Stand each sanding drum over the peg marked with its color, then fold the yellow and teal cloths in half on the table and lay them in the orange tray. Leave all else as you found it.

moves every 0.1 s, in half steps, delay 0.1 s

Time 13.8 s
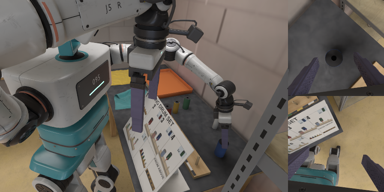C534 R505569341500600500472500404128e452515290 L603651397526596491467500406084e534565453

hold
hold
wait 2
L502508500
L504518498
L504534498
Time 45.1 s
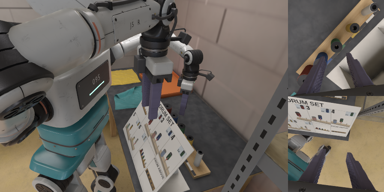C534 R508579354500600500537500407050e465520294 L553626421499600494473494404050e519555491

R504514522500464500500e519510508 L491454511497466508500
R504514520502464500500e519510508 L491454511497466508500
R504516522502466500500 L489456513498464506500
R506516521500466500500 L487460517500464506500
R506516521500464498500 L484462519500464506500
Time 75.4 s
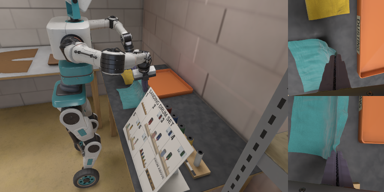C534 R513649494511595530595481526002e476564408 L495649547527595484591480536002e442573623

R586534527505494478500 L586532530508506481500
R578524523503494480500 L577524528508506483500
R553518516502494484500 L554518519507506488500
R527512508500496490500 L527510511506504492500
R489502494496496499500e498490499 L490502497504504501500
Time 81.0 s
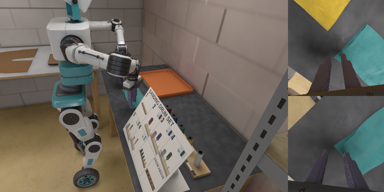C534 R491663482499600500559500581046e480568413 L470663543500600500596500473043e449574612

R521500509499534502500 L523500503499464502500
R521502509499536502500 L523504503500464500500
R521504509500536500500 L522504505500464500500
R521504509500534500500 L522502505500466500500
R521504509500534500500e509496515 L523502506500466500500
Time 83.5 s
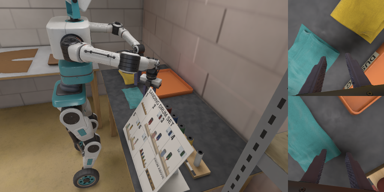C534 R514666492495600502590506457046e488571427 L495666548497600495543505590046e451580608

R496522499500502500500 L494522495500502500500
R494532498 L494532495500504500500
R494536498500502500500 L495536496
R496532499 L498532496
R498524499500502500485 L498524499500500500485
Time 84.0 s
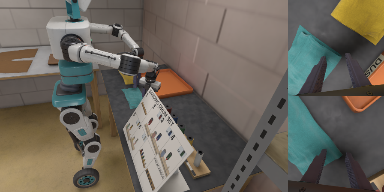C534 R513674492495600502589506455046e489575428 L494674547497600495545505589046e451584606

R497512500 L498512499
R495504503501500498469 L498502496500500500470
R492500504 L496500492
R490500503500500500490 L494500488500500500460
R488502506499500502493 L494500485500500500460
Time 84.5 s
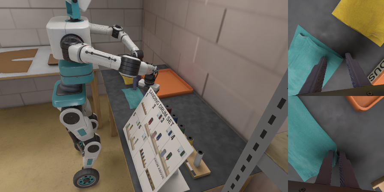C534 R512675492495600503589505455011e489576427 L493675546497600496545505589046e451585605

R485502509500500500495 L493500487500502500460
R491502505500500500500 L496500492500500500490
R496502502 L498500499500500500493
L500502500498500499490
L500500500498500499490
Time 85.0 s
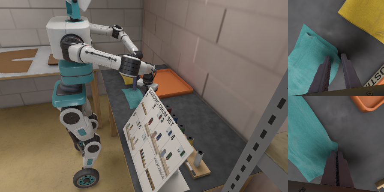C534 R510675493495600502589505455003e489576428 L492675544498600495545505589025e452585605

L500500500500500500490
hold
L500500500500500500492
L500500500500500500492
L500502503500500500495
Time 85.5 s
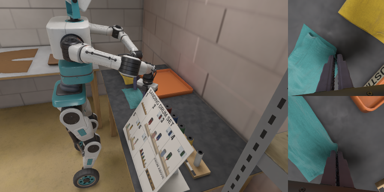C534 R510675493495600502589505455003e489576428 L492675543498600495545505589006e452585605

hold
hold
hold
R500488500502496497500 L502490501501502496500
R500472500507492495500 L502472501501508493500
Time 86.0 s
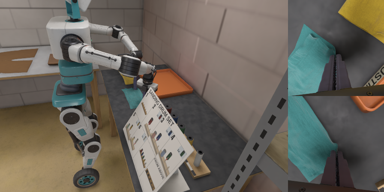C534 R510674494496600503590505456003e489576427 L492674544499600495546505589003e451584606

R502448501510486490500e486472466 L502446501497516488500
R506428502513478487500e478464457 L503428502496520482500
R509420505516474487500e475468457 L507422508496524479500
R514422511517472485500 L513422513496530479500
R519428515515470484500 L518428519498532480500
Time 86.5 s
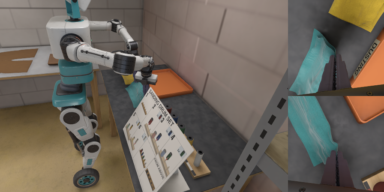C534 R512656495506598517597498476003e483568416 L494656545515598490564498577003e447573616

R524434519512470484500 L523434523499530482500
R527442521511470486500 L526442525500530480500
R533446526511470483500 L529446531502530478500
R542454531509470479500 L539454538505528478500
R550464540507472478500 L548466546509526479500
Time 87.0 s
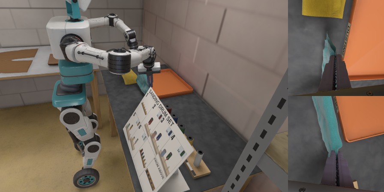C534 R522638503517593532598480507003e480565413 L503639555532593485582480553003e439567625

R563480549505476474500e519492530 L559480554515522478500
R571494556502480468500 L567492560517518475500e490494510
R575498559500482467500 L570500566520514475500e490494510
R576502562500484467500 L572502567520512475500
R579506562502484466500 L575504567521512473500
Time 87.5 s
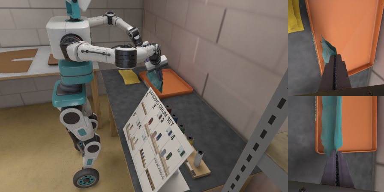C534 R541637519536585538585453524003e487565424 L522637572551586493582454534003e436566629

R577504563502484466500 L575504567521514473500
R577504563500484467500 L572504567521514473500
R577504563500484464500e520514556 L573504565521512473500
R577504563500484464500 L573504565521512473500
R576502565502484466500 L573504565521512473500e503518500
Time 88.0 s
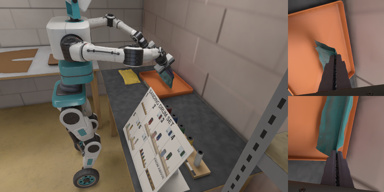C534 R561638536552572545564432535003e493570440 L541638588569573500572432514003e435571630

R575502564502484466500 L573502565521512473500e504516498
R574508561500484467500 L571508561520512475500
R566524552501488473500 L564522551516510477500
R554538538503492477500 L553538539512506481500
R538556522502496484500 L538556522508504486500
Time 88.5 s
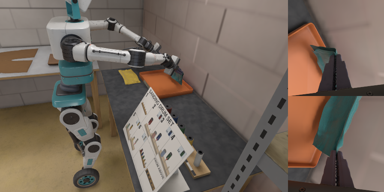C534 R579642551563556554538417541003e495580457 L559642603583556503556417495003e437579627

R524568509500498490500 L523566510506502492500
R500570497494496495500 L497570498507504501500
R476568489486492499500 L473566489511508509500
R460560483480488502500 L457558484513512516500e499494502
R450552479478488505500 L451552482512514520500e503478502
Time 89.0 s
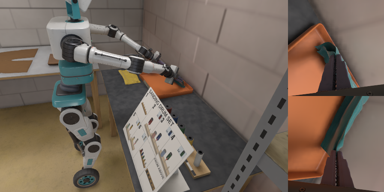C534 R577660551561559554531420551003e493588461 L557660602581558502558420483003e438588624

R448544479477488507500 L448546479513512523500e504468501
R449540478474488507500 L446540481513512523500e508468499
R459526481479490507500 L457528484511510519500
R468518485486492504517 L469518488509508515517
R482508491492496504500 L482508494
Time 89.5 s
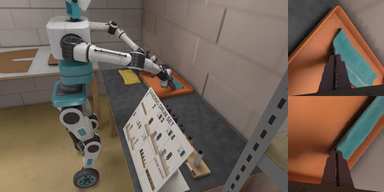C534 R564669546552571547529433568003e494583459 L544669597570571501568433469003e440581624

R492500497496500502500 L491500498
hold
L500498500
hold
R499500502
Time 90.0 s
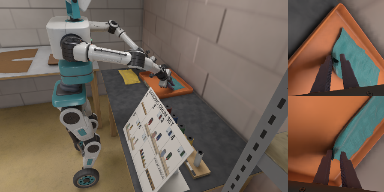C534 R563669545552572546530435570020e495582459 L543669597569572501569434468020e439580625

hold
hold
hold
R497490498 L497490500
R494476495 L493476499
R488454493e503462480 L484456500
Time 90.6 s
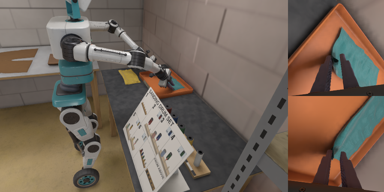C534 R563666545552572546530435570020e495580457 L543666597570572501568434468020e439579626

R481442492499500502526 L475442503500500503526
R458446498495498506500 L455446508501502508500
R438460505490498510500 L436460513500502513500e462442532
R416478516487498513500 L416478520501502518500e456450534
R403492523485498516500 L402492525500504523500e446474539
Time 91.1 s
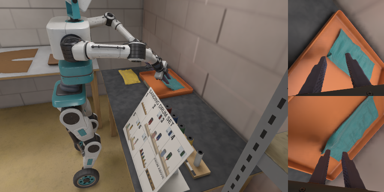C534 R549654545546578542533441574046e495567454 L528654600563578501574441467046e429565634

R398498526484496518500 L398500526500504526500e442482538
R396500525484496518500 L398502526500504526500e439488536
R397500524482498519500 L396502525500504526500e433500536
R396502525482498519500 L395504527500504526500e434500532
R396506525484496518500 L397508528500504526500e440494524
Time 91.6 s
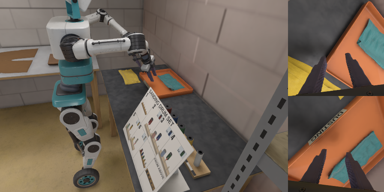C534 R520654552531590529539460583046e494560465 L499654607544590499584459464046e411563645

R397512524485496519500 L397514528500504526500
R397518524484498520500 L396520525502504527500e444516520
R397524524482498519500 L395526527501504528500
R400528523484496518500 L399530528500504526500
R404532521484496518500e483520560 L403532526500504526500
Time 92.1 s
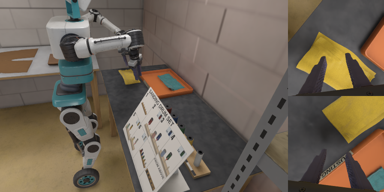C534 R491659559514598515542481589046e491563481 L471659615521598498589480460046e395566650

R414530519486498517500e483522558 L411532522500502523500e458524505
R426528516489498514500e484526546 L426528520501502518500
R447520512493498509500e488520531 L449520513502502514500
R469512506495500506500e491512521 L469512506501500508500
R488506503498500503500 L486506504499500504500
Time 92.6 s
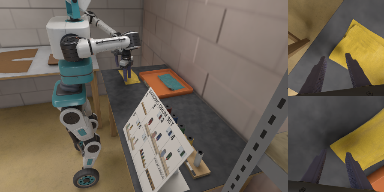C534 R473666563502600505542495591046e487568492 L453666619506600498591494459046e387570651

L496502502
hold
hold
R500510503 L504510498
R499522504 L507522498
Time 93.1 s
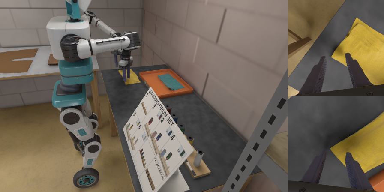C534 R473667563502600505542495591046e487569493 L453667619505600497591494458046e387570651

R501532506500502500500 L507530498502502501500
R502534504 L506534499
R500530503 L503532500
R500524500501500498485 L501524498498500499485
R500512503 L504512498
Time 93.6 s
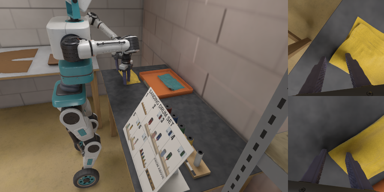C534 R473675564502600505542495590046e486574495 L454675619505600498590495458046e392572650

R501504506500500500469 L506502499501500498469
R504500508 L510500497
R505500509500500500490 L511500496500500500490
R506500512500500500492 L512500494499500502493
R506500515500500500493 L513500493500500500493
